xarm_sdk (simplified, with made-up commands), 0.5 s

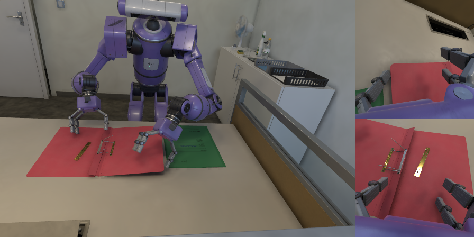R 471 -276 34, 64 12 -76, 1 -99 -15, 128. L 708 2 66, 58 -46 -67, -1 -83 55, 128. Camera 1353 -28 609, -86 15 -48, 12 99 10
right.set_servo_cartesian([471.1, -275.8, 33.7, -169.2, -39.1, -6.3])
right.set_gripper_position(850)
left.set_servo_cartesian([708.4, 2.2, 65.9, 140.6, -29.1, 21.2])
left.set_gripper_position(850)

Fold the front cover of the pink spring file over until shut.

right.set_servo_cartesian([471.6, -275.3, 32.4, -168.6, -39.2, -6.6])
right.set_gripper_position(849)
left.set_servo_cartesian([708.7, 9.6, 117.6, 122.3, -21.0, 29.0])
